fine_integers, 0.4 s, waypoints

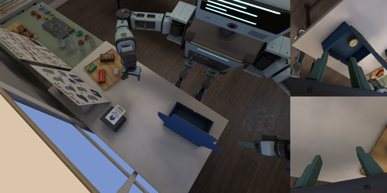R 417 -379 115, -1 0 -100, 28 -96 0, 69. L 525 295 262, -1 -44 -90, 52 -77 37, 40. Base. Camera 789 -59 915, -34 -21 -92, -50 87 -1
41666,-37881,11506,-31102,-4364,213,6857,52492,29499,26230,26030,7255,-1827,3998,0,0,0

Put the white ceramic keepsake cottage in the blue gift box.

38068,-54049,10812,-30648,-6774,326,6857,52499,29509,26224,26055,7246,-1825,3998,3,6,3
